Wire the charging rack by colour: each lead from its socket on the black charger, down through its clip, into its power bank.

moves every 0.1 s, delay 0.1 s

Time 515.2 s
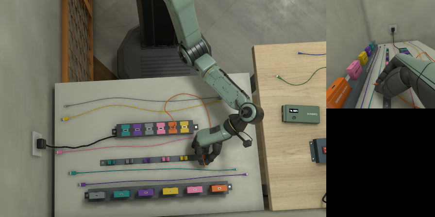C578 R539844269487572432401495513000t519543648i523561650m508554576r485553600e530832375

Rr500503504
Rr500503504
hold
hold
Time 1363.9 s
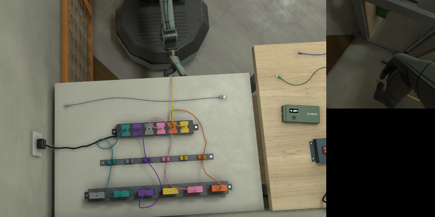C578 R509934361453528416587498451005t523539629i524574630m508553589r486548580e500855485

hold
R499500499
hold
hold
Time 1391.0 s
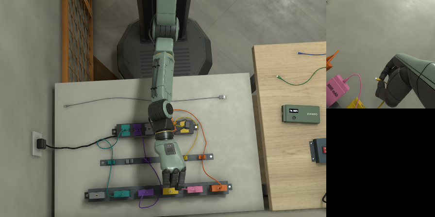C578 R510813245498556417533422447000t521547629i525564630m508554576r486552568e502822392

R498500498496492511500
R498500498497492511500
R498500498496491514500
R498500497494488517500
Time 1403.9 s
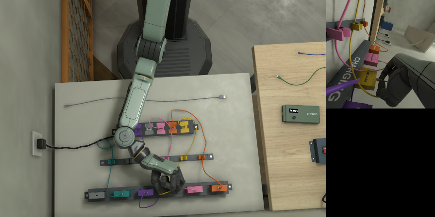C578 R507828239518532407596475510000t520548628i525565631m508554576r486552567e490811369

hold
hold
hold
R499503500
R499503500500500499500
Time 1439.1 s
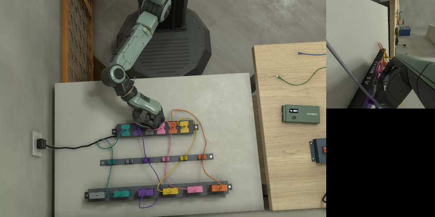C578 R488846300500564423600500500002t522540630i524568632m508554576r486551568e494823416

R498502500500500494500i502489494
R498501499501500495500
hold
hold
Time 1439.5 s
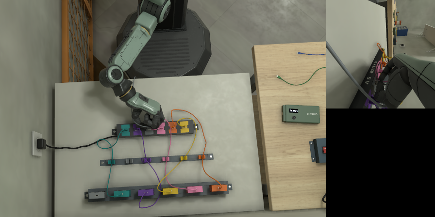C578 R488846300504564423600494500002t522540630i524568632m508554576r486551568e493823416

R500502500
hold
R500502500500500499500
R499502500500500497500
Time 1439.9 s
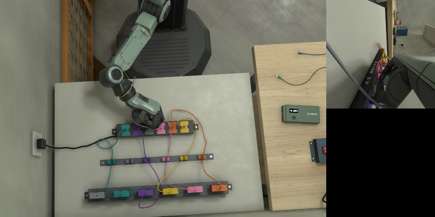C578 R488846300504564423600494500002t522540630i524568632m508554576r486551568e493823416

R499502500500500496500
R499502500500500496500
R499502500501500497500
R500502500500500503500
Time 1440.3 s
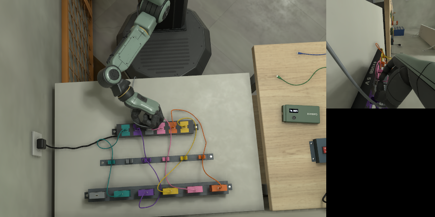C578 R487846300507564423599489500001t521540630i524568632m508554576r486551568e492823415

R502503500499500510500
R502503500500500510500
hold
R499502500500500498500
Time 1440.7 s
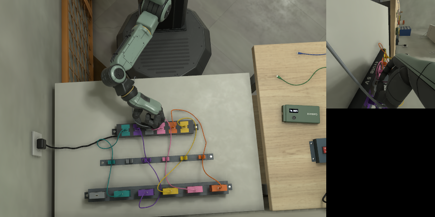C578 R488846300500564423600500500002t522540630i524568632m508554576r486551568e494823416

R498502500500500494500
hold
R500502499501500498500
hold
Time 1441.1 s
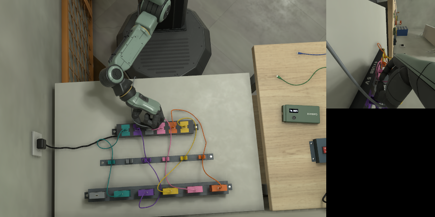C578 R488846300504564423600494500002t521540630i524568632m508554576r486551568e493823416

R500502500
hold
hold
R499502500500500498500
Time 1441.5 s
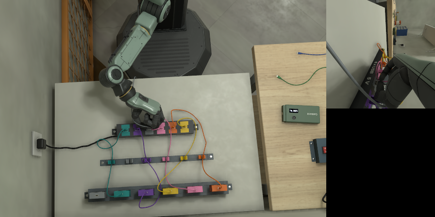C578 R488846300504564423600494500001t521540630i524568632m508554576r486551568e493823416

R498502500500500495500
R498503500500500495500
hold
R501503500500500504500
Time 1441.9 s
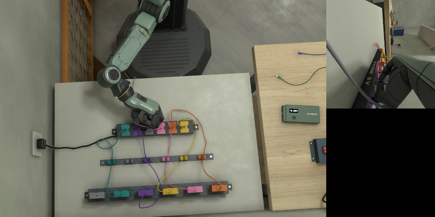C578 R487846300507563423599489500001t521540630i524568632m508554576r486551568e492823416

R502503500500500510500
R502502500500500509500
R501501500500500505500
R500501500500500499500
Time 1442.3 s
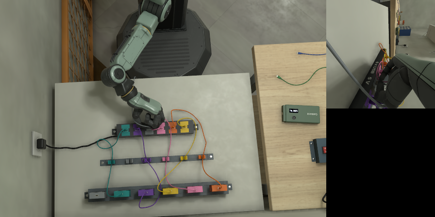C578 R488846300500564423600500500001t521540630i524568632m508554576r486551568e494823417

R499501499500500494500
R498501499501500495500
hold
R500501500500500499500
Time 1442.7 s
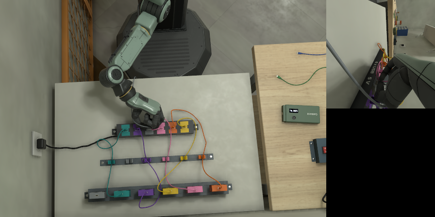C578 R488846300504564423600495500002t522540630i524568632m508554576r486551568e493823416

hold
hold
hold
Rt501508496i501494495m500500503r500499502
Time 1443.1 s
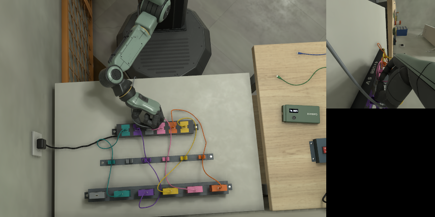C578 R488846300504564423600494500001t521540630i524568632m508554576r486551568e493823416

Rt501501498i500502497m500498508r500497507
Rt501497499i499508498m500499509r500498508
Rt501495499i499509499m500500507r500499507
Rm500500503r500500506
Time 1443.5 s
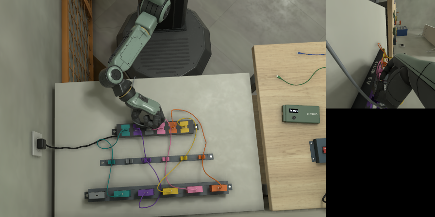C578 R488847300504564423600494500006t522538628i524574630m508552585r486549575e493823416

Rm499500505
Rt500500501
Ri500501501
hold
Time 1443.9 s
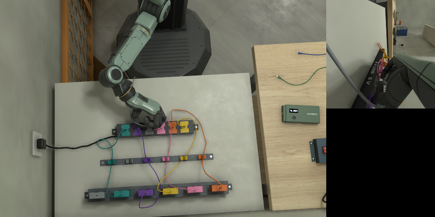C578 R488846300504564423600494500009t522536629i524577630m507552590r486549579e493823416

R500499500i500500501
hold
Ri500499500
R500499498504500500500
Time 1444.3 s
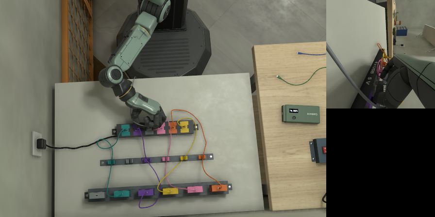C578 R488846300504565424600494500009t522536629i524577631m507552590r486549579e493823416

R500498497508500501500
R499496496514499501500
R498495494519498500500
R499493493521497499500
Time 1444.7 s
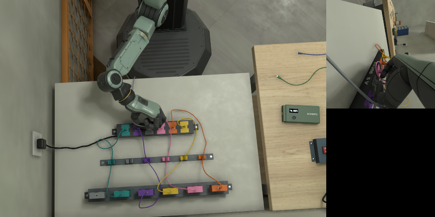C578 R487845300505578437600494501009t522536629i524576631m507552590r486549579e489820406

R500492494521495497500
R499492495517495497500
R499493496512497498500t498500499m501500500
R500495498507498499500t496500499
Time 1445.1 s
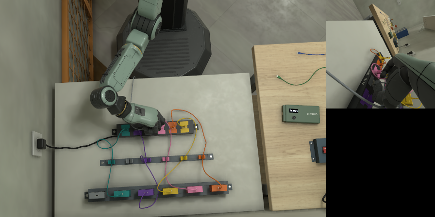C578 R487843299512591461599489505009t525536629i524576631m508552590r486549579e484814392

hold
Rt495500500
Rt495500500
Rm499500500
